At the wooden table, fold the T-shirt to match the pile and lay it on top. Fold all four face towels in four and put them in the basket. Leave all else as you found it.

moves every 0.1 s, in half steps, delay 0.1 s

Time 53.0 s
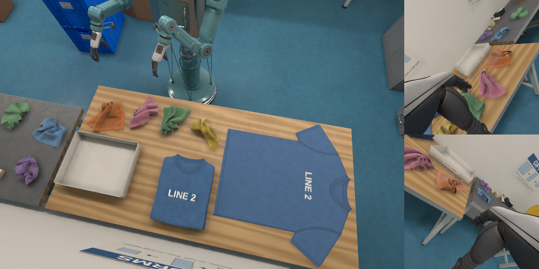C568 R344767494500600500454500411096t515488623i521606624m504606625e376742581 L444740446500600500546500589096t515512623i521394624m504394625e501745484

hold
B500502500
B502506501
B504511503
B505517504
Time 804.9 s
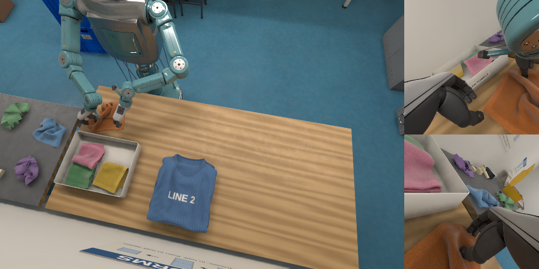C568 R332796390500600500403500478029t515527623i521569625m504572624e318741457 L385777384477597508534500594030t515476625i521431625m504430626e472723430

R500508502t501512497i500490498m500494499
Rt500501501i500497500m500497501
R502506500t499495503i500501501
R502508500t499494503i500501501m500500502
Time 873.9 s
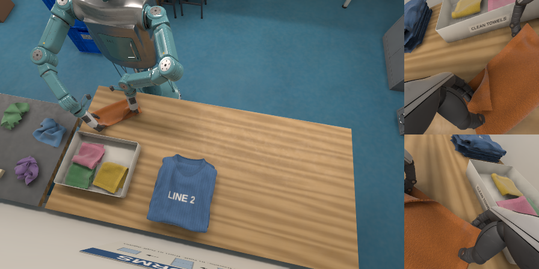C568 R348792387504593537545532417040t515519624i521574625m504574626e295725447 L393792416472587540467453582043t515482625i521424625m504424625e464707416

R503476493 L500490500491500496500t500507500i500493500m500493500
R503472493 L500490500491498496500t500504500i500496500m500496500
R503470493 L500490500491498496500t500508500i500492500m500492500
R503472493 L500492500491500496500t500503500i500498500m500498500
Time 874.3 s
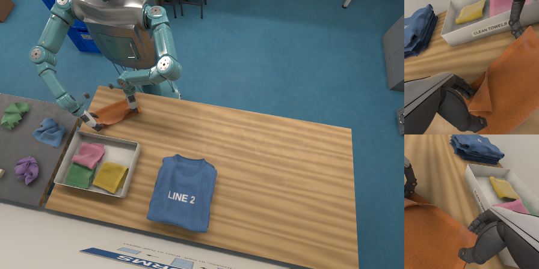C568 R349787386504593537545531417040t515519624i521574625m504574626e295723447 L393790416474591534465459584055t515488625i521418625m504418625e463706415

R503476493 L500492500491500496500t500507500i500493500m500493500
R503480495 L500494500493500497500t500503500i500497500m500497500
R501484496e503486495 L500494500496500499500t500508500i500492500m500492500
R502492498e501488496 L500496500498500498500t500507500i500493500m500493500
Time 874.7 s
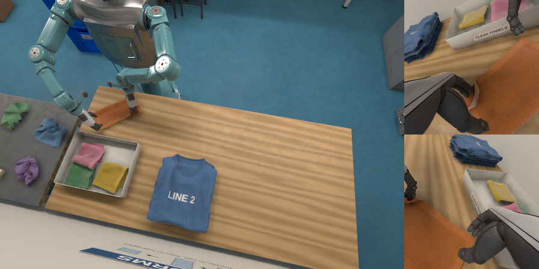C568 R350782385504593537545531417040t515519624i521574625m504574626e295721446 L393789416476593529465464586066t515494625i521412626m504412625e461705415

hold
R500500500
hold
hold
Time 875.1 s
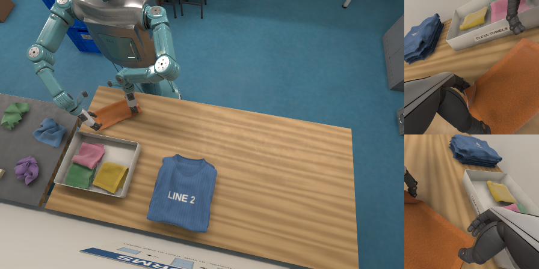C568 R350781385504593537545531417040t515519624i521574625m504574626e295719445 L393789415477593528464465587079t515500625i521406626m504406625e461705415

R500496502500502500500 L503498493498502498500i500501500m501501500
R499492504500504500500 L507494486498504498500t500492501i499505501m501503500
R500488508498508498500 L514490479496508499500t500497500i500503500e513482504
R500484510498512498500 L515488473494510499500t500494500i500504500
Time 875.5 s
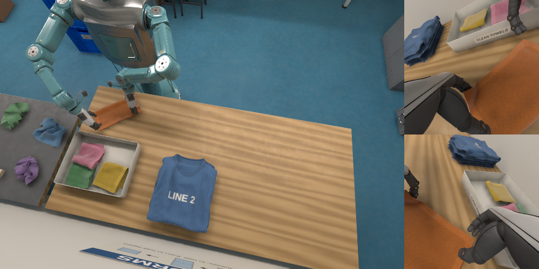C568 R350780385505593537544531416040t515519624i521574625m504574626e295719445 L394788414478594527466467588075t515497625i521408626m504407625e461704415

R500486512496512499500 L511486471493512497500t500503499i500498499m500502500
R499490515496514499500t500499500m500501500 L505486475494514499500t500499499i500503499m500504500
R498494519496516499500 L500486478494522501500t500498500i500502500m500502500
R496496523494518499500i500501500 L498484478495530503500t500487500i500509500m500505500
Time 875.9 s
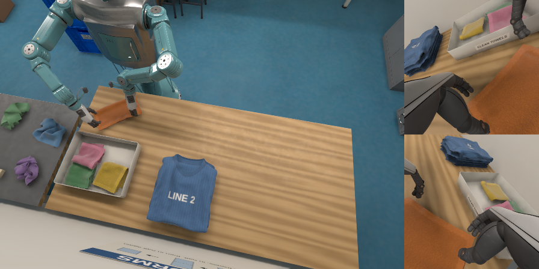C568 R350777388509594533535528411040t515519624i521574625m504574626e290718448 L397785408482595525475471592071t515496624i521410625m505411625e464700416

R498496529492518500500 L496484480493532505500t500498500i500502500m500502500
R498498531491518498500t500499500m500501500 L494484481493532505500t500493500i500506500m500503500
R496498533491518498500 L494482481493534505500t500503500i500499500e518482507
R495498536492518500500t500499500i500501500m500501500 L494482481495534505500t500501500i500501500m500502500e516482507
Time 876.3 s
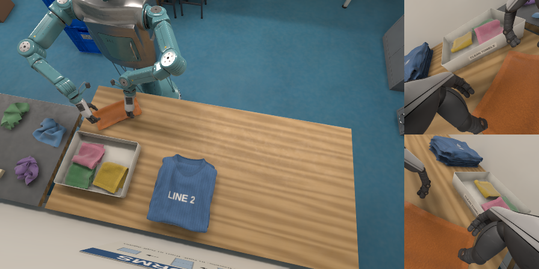C568 R349777394514596526523522405042t515518624i521575625m504575626e283717452 L396782404484596524498475597059t515489625i521416625m505414625e469698417

R495498538494518499500t500499500 L493484483495532505500i500499500e518484507
R497498537494518499500t500499500i500501500m500501500 L493486485493532505500t500499500i500501500m500503500e511488506
R497500537492518500500i500501500 L493486487493532505500t500496500i500504500m500501500
R499500535492518500500t500499500i500501500m500501500 L493488487495532505500t500499500i500502500m500502500
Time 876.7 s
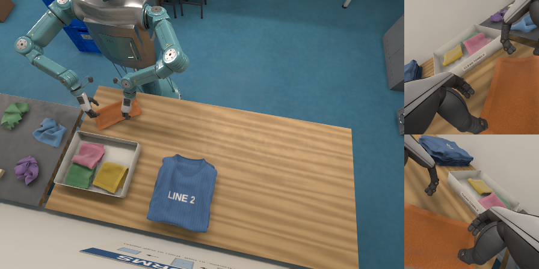C568 R348776401517597518510516402043t515518624i521576625m504576626e277718457 L394778400487596523523480595059t515490625i521416625m505416625e471695418

R500500533493518497500 L493492487495532505500t500496500i500503500m500502500
R499500527494520499500t500498500i500501500m500501500 L494494489493534505500t500490499i500507500m500505500
R503500524494524501500 L492496491495534503500t500499500i500502500m500501500
R507502523496528503500i500501500 L492498491495532503500t500502500i500498500
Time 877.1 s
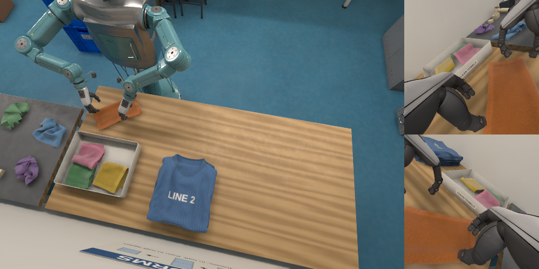C568 R348776407520598509495510401046t515516624i521577625m504577626e274721461 L393777398489597522546485587048t515484624i521422625m505419625e474693420

R510502520496532503500e520510486 L488500492495532505500i500496500e504512501
R512504518496534503500i500501500m500501499 L485502495497534505500m499500500e504520499
R515504515496534503500 L483504495497534505500
R517504515499534504500t500499500i500501500 L477504496495534505500
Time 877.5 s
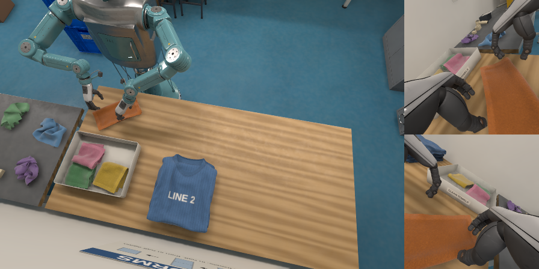C568 R350777411520598502472507404047t515516624i521578625m504578625e277724459 L390777396492597522567489574054t515487625i521419625m504418625e474694419

R521504514497534505500m500501500 L475504497495534503500
R524506516496532503500i500501500 L473504499495534503500i500501500
R525508513496532503500 L471504498495532505500
R527508511499534504500t500499500i500501500m500501500e558522474 L469506500495532505500
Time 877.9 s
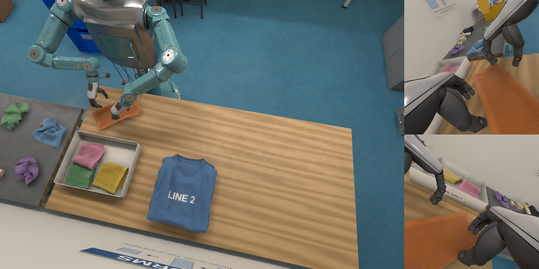C568 R355778414517598495449504414049t515515624i521579625m504579625e286729454 L385778396494598520583494555054t515488625i521419625m504419625e470695418

R530510508499534504500e564518475 L468508502495534505500
R532510508499532504500i500501500m500501500e562510475 L468510502497534505500t500499500
R530508506496530503500e558502476 L470510502496530503500m500501500
R525506503496526503500e551502482 L474510503496526503500
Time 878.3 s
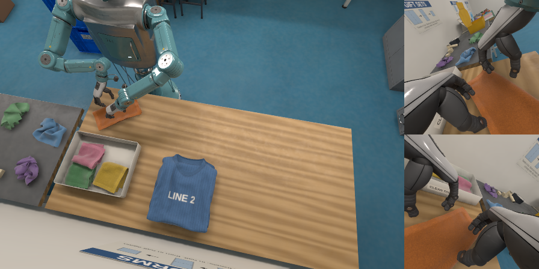C568 R361780416513599490430502429050t515514624i521580625m504580625e299733449 L378779396495598518594498534053t515487625i521420625m504419625e465700416

R521506502498520502500e540496484 L480508504496520503500
R515506503500514502500e528488486 L486506503496514503500
R506502501e515488491 L492504502498508500500
hold
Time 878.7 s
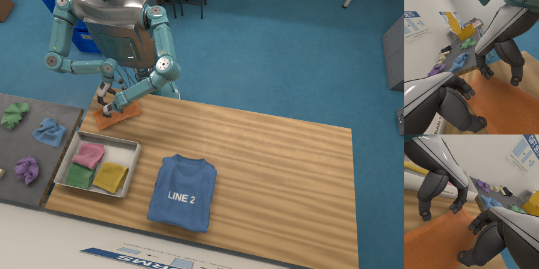C568 R365781416510599487421500439050t515514624i521580625m504580625e308732445 L374781396496599517598500521052t515487625i521420625m504419625e462706415

hold
hold
R500508500t501498500i500501500m500501500 L500508500t500501500i500499500m500499500
R500518498500502498500t501497500i500502500m500503500 L498516498500498500500t500502500i500498500m500498500
R497528496i500503500 L496528499
